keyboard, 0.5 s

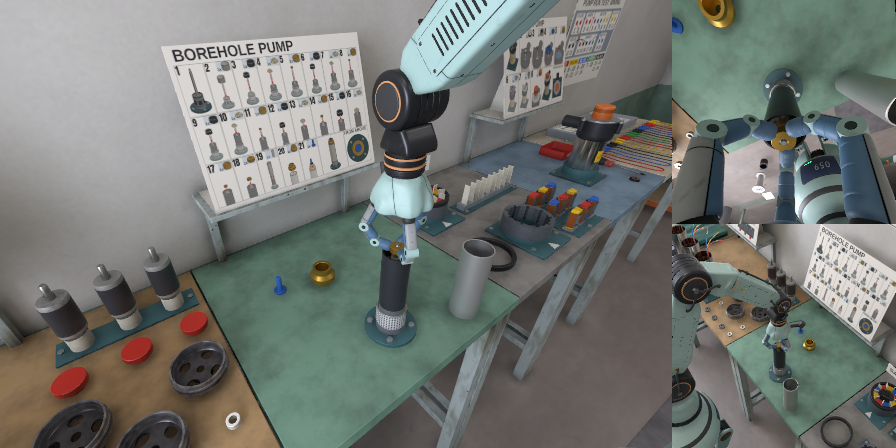R 95 347 440, 1 100 0, 92 -1 -38, 18, tips 0 -17 131, 16 2 131, -14 12 132. Base. Camera 1336, -2 55 84, 100 3 0

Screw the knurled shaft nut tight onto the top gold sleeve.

> f1 s1 e21 x15 index 0 3 0 middle -1 -4 -1
